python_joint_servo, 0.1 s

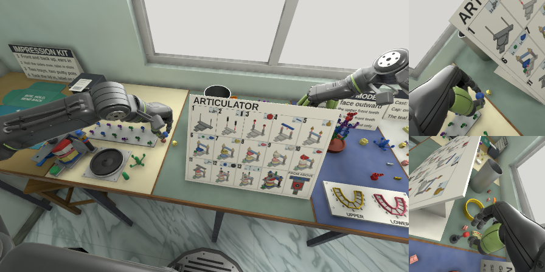R joints 92 44 -98 61 129 -69 -69, 579 -256 142, 0 0 -100, 22 98 0, 23, tips 15 28 124, 24 66 125, 6 66 125, -10 40 66, -22 40 59. L joints 62 63 -65 125 56 -68 41, 447 203 123, 0 0 -100, -93 36 0, 4, tips 16 -33 124, 16 -60 126, 7 -45 63, -10 -43 56, -22 -42 50. Torso joints 448. Base. Camera 99 13 562, 63 11 -77, 17 -98 0
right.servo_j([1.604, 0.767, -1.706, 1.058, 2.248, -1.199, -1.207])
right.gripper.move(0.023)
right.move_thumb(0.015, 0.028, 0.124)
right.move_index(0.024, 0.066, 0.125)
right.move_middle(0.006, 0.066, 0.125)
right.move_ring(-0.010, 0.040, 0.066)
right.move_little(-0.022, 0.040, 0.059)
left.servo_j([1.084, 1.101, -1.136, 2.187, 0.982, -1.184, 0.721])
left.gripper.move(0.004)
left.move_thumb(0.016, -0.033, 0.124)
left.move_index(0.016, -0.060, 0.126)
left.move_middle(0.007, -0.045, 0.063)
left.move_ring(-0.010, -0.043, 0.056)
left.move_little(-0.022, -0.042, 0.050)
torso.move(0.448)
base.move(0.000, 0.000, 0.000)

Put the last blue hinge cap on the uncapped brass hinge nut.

right.servo_j([1.596, 0.767, -1.704, 1.059, 2.245, -1.192, -1.208])
right.gripper.move(0.024)
right.move_little(-0.021, 0.040, 0.059)
left.gripper.move(0.000)
left.move_thumb(0.017, -0.045, 0.120)
left.move_index(0.018, -0.048, 0.122)
left.move_little(-0.021, -0.041, 0.051)
